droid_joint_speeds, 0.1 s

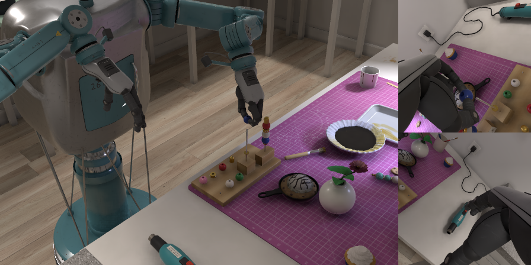R joints 113 48 -69 137 78 -103 84, 429 -164 279, 0 0 -100, 100 0 0, 96, tips 15 -12 123, 21 106 124, 4 106 125. L joints 90 39 -68 107 59 -77 41, 575 117 173, 0 -1 -100, -91 41 0, 6, tips 18 -31 106, 18 -61 108, 6 -44 64. Torso joints 200. Camera 1152 -681 828, -56 60 -57, 74 67 -4

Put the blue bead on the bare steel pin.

[0.00, 0.00, 0.00, 0.00, 0.00, 0.00, 0.00, 0.00, 0.000, 0.000, 0.000, 0.000, 0.000, 0.000, 0.000, 0.000, 0.000, -0.03, -0.03, -0.02, -0.03, -0.04, 0.03, 0.01, 1.00, 0.000, 0.000, 0.000, 0.000, 0.000, 0.000, 0.000, 0.000, 0.000, 0.000]
